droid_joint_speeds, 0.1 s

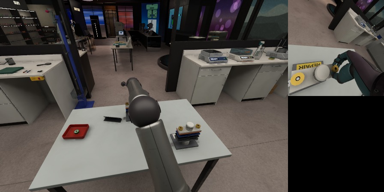R joints -14 43 -20 61 -16 52 55, 726 -34 153, 0 0 -100, 70 -72 0, 17, tips 14 31 124, 24 63 125, 6 64 124, -9 40 58, -21 40 53. Torso joints 585. Base. Camera 29 131 671, 81 -22 -54, -26 -97 0

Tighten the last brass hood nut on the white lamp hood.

[0.60, -0.36, 0.76, 0.47, 0.09, -0.86, -1.44, 0.80, -0.002, -0.012, 0.001, 0.010, 0.019, 0.000, 0.010, 0.022, 0.001, 0.000, 0.000, 0.000, 0.000, 0.000, 0.000, 0.002, 0.000, 0.000, 0.00]
